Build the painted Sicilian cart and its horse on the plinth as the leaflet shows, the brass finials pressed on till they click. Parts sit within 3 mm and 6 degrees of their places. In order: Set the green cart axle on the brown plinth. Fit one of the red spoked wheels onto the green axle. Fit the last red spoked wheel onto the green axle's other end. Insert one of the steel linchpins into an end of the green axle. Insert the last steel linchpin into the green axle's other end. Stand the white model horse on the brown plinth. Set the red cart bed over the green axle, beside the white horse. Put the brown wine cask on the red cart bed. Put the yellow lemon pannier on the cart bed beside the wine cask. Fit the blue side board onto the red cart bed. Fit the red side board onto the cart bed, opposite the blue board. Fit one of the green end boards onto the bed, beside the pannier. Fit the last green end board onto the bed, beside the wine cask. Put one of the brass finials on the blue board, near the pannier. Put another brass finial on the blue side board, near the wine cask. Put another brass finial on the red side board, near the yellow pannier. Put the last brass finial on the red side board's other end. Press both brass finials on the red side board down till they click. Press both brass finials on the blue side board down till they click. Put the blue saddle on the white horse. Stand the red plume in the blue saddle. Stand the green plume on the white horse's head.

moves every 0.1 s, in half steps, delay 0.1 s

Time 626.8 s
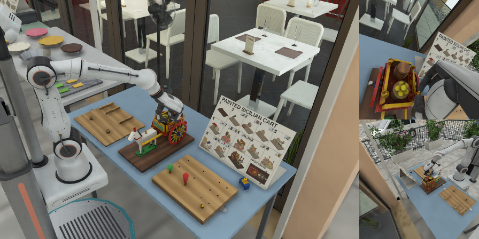C536 R493731555490599497596511525001t524549654i526581656m509564589r486561579l469560572e375640509

R500502500
hold
hold
Rt500507497i501495498
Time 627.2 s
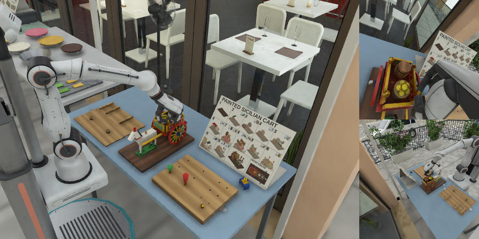C536 R493732555490599497596510525001t524549654i526580656m509564589r486561579l469560572e375640509

Rt500502499i500498499
Rt500499500i500501500
Rt500499500i500501500
Rt501498500i500502500
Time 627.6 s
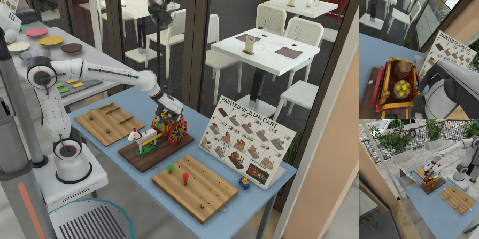C536 R493732555490599497596510525003t524548654i526581656m509564589r486561579l469560572e375640509

Rt501498500i500502500
Rt500494501i499507500m500499503r500499502l500499502
Rt500495500i499507500m500499508r500500505l500500504
Rt500498500m500497510r500499506l500498505
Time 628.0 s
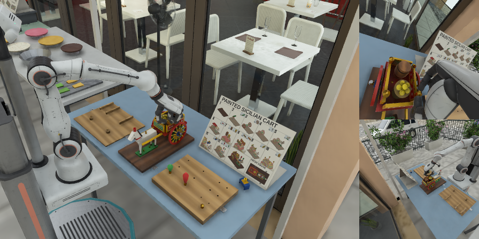C536 R493732555490599497596510525008t525545655i525585656m509564590r486561580l469559573e375640509

Rm499499510r500499504l501497508
R501496498m499500508r500496506
R501480498r500498506l501498504
R500464494r500498505l501500502
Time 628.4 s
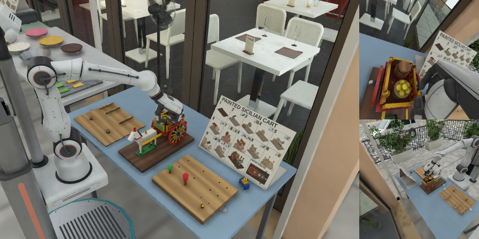C536 R493732555490599497596510525011t525543655i525590656m509561602r486559587l469556581e375640509

R509458474m500500502r500500503l501500502
R520462448501498498500r500500503
R529476423
R534494408501498498500
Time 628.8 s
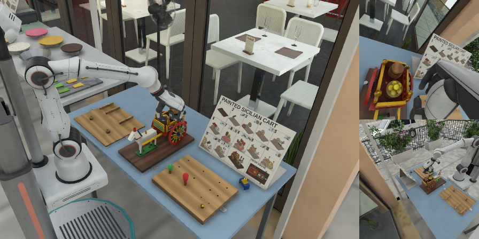C536 R496724550491600498596510525011t525543655i525591656m509561605r486557593l470556584e373641509

R536508402501496498500
R536512402501496498500
R537514405499498497500
R537518405499498496500
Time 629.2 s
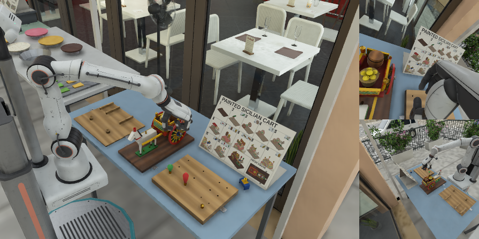C536 R504724529492600499596508528011t525543655i525591656m509561605r486557594l470556584e377640511

R535522406499496496500
R534522404
R536522404499498497500
R535522406499498496500
